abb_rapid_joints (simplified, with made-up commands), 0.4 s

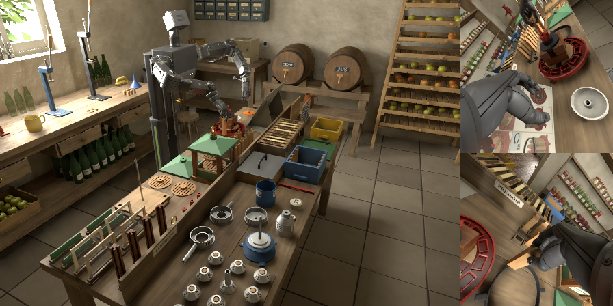R joints 88 45 -112 125 35 -74 99, 472 -136 183, 1 0 -100, 100 -8 1, 11, tips 12 27 104, 20 50 105, 5 51 105, -9 35 47, -18 35 43. L joints 99 73 -124 116 100 -32 -31, 431 243 179, 0 0 -100, -48 88 0, 47, tips 12 -9 105, 20 -68 105, 5 -69 106, -8 -34 56, -18 -33 50. Torso joints 839. Base. Camera 1334 -1715 907, -41 78 -47, 89 46 -2
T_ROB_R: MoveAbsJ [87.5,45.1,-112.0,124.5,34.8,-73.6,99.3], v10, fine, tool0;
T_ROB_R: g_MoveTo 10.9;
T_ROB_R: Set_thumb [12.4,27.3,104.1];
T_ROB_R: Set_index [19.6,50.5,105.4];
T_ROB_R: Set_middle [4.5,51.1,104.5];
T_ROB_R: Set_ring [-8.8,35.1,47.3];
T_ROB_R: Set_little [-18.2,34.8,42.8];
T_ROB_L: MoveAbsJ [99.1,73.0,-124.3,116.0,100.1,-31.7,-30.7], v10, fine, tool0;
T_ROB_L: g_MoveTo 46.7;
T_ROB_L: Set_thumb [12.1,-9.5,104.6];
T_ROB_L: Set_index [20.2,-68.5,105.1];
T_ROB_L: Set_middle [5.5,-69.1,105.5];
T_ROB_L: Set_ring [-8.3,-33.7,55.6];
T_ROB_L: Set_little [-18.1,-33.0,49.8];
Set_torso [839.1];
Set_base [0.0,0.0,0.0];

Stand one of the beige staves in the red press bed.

T_ROB_R: MoveAbsJ [99.2,36.3,-129.7,140.0,32.2,-81.3,125.2], v300, fine, tool0;
T_ROB_R: g_MoveTo 0.0;
T_ROB_R: Set_thumb [14.7,47.3,96.6];
T_ROB_R: Set_index [18.0,39.9,101.6];
T_ROB_R: Set_middle [4.3,42.7,100.5];
T_ROB_R: Set_ring [-9.0,35.3,47.0];
T_ROB_R: Set_little [-17.8,34.7,42.7];
T_ROB_L: MoveAbsJ [99.2,73.0,-124.3,115.8,100.5,-31.8,-31.1], v10, fine, tool0;
T_ROB_L: g_MoveTo 47.3;
T_ROB_L: Set_thumb [12.1,-9.6,104.6];
T_ROB_L: Set_index [20.2,-68.6,105.1];
T_ROB_L: Set_ring [-8.3,-33.7,55.7];
T_ROB_L: Set_little [-17.9,-33.1,49.8];
Set_torso [838.3];
Set_base [-0.1,-0.1,0.0];
